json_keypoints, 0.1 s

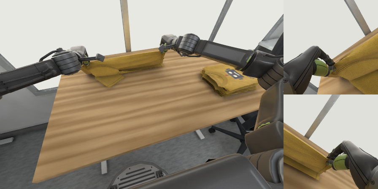R 654 -289 118, 50 1 -87, 86 4 50, 0, tips 16 40 125, 21 53 126, 6 51 125, -13 47 121, -27 49 109. L 643 126 115, 50 3 -87, -87 -2 -50, 0, tips 16 -37 125, 21 -53 126, 7 -52 127, -13 -47 122, -28 -49 109. Base. Head -15 49. Camera 98 -21 432, 63 -17 -76, -25 -97 0
{"right": {"points": [594.0, -290.2, 221.8, 645.5, -289.2, 112.9, 662.8, -288.4, 122.9], "thumb": [15.6, 39.8, 125.2], "index": [21.3, 52.9, 126.4], "middle": [5.6, 50.8, 125.4], "ring": [-12.5, 46.9, 121.2], "little": [-27.1, 48.9, 109.1]}, "left": {"points": [583.2, 123.1, 219.3, 634.5, 125.9, 110.4, 652.1, 126.3, 120.6], "thumb": [16.2, -37.4, 125.4], "index": [21.1, -52.9, 126.4], "middle": [7.2, -52.3, 126.6], "ring": [-12.6, -47.1, 121.5], "little": [-28.0, -49.3, 109.1]}, "base": [0.0, 0.0, 0.000], "head": [-0.256, 0.859]}

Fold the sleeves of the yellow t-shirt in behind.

{"right": {"points": [577.2, -290.3, 206.3, 628.4, -289.2, 97.4, 645.7, -288.4, 107.3], "thumb": [20.2, 78.8, 103.5], "index": [19.2, 29.1, 114.9], "middle": [4.9, 40.6, 120.1], "ring": [-12.5, 46.8, 121.1], "little": [-27.5, 49.7, 109.1]}, "left": {"points": [566.9, 122.8, 203.7, 618.0, 125.7, 94.7, 635.3, 126.1, 104.7], "thumb": [20.5, -77.7, 104.0], "index": [18.8, -28.5, 115.3], "middle": [4.7, -40.2, 119.4], "ring": [-12.4, -47.6, 121.6], "little": [-27.9, -50.1, 109.1]}}
